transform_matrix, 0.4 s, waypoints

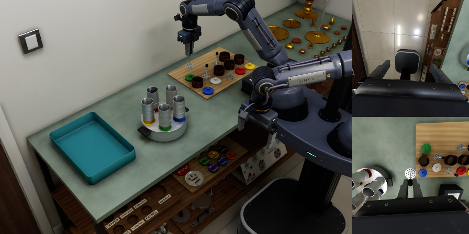R 168 -649 1058, 0 0 -100, -100 -6 0, 12. L 445 -33 1129, 0 0 -100, 0 -100 0, 110. Base. Camera 1230 483 2011, -49 -57 -66, -75 66 -2
right matrix: 0.057 -0.998 -0.001 0.168 -0.998 -0.057 -0.003 -0.649 0.003 0.001 -1.000 1.058; gripper: 0.012
left matrix: 1.000 0.000 -0.002 0.445 0.000 -1.000 0.002 -0.033 -0.002 -0.002 -1.000 1.129; gripper: 0.110
base: 0.000 0.000 0.000

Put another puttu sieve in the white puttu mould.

right matrix: 0.056 -0.998 -0.002 0.303 -0.998 -0.056 -0.002 -0.592 0.002 0.002 -1.000 1.084; gripper: 0.000
left matrix: 1.000 0.000 -0.001 0.445 0.000 -1.000 0.001 -0.033 -0.001 -0.001 -1.000 1.129
